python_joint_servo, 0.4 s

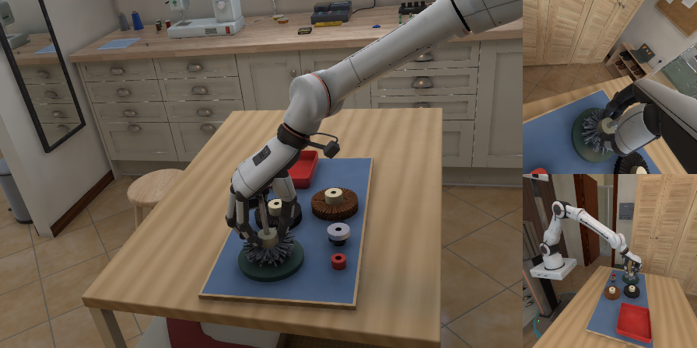R joints 10 30 89 25 38 -66, 757 -34 948, 0 -1 -100, 93 37 0, 34, tips 21 40 177, 34 94 178, 9 97 178, -14 57 94, -31 55 85. Torso joints 503. Camera 558 783 1558, 20 -85 -49, -98 -15 -14
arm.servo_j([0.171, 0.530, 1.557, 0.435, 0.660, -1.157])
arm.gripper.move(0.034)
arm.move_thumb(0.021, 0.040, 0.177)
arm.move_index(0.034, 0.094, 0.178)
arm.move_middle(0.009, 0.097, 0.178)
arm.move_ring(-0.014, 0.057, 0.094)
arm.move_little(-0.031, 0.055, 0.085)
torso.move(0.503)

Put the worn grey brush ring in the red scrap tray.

arm.servo_j([0.172, 0.515, 1.549, 0.411, 0.682, -1.140])
arm.gripper.move(0.018)
arm.move_thumb(0.022, 0.045, 0.175)
arm.move_index(0.033, 0.094, 0.177)
arm.move_middle(0.009, 0.091, 0.176)
arm.move_ring(-0.014, 0.057, 0.088)
arm.move_little(-0.029, 0.057, 0.079)
